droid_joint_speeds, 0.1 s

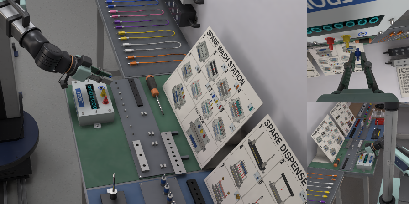R joints -30 78 46 46 61 -60 100, 508 467 105, -4 86 -52, -99 2 10, 14. Torso joints 699. Base. Camera 1760 216 1137, -71 25 -66, 25 96 9

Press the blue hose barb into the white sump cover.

[0.12, -0.43, -0.009, -0.009, 0.96, -0.14, -1.09, 1.00, 0.000, 0.000, 0.000, 0.00]
